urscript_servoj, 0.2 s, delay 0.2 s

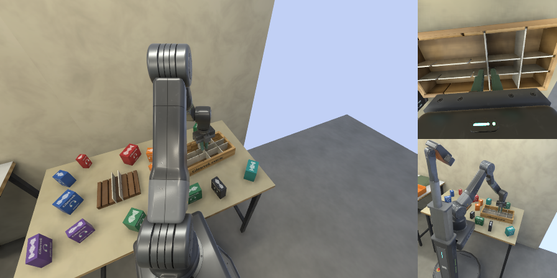R joints 27 52 85 1 43 -33, 490 -295 85, 0 1 -100, 8 -100 -1, 16. Torso joints 524. Base. Camera -94 -38 769, 64 -32 -70, -44 -90 0
servoj([0.4782, 0.9094, 1.4842, 0.0102, 0.7495, -0.5696])
rq_move(219)
set_torso([0.524])
set_base([0.000, 0.000, 0.0000])

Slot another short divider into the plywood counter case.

servoj([0.3417, 0.7487, 1.6009, 0.0108, 0.7932, -0.4172])
rq_move(212)
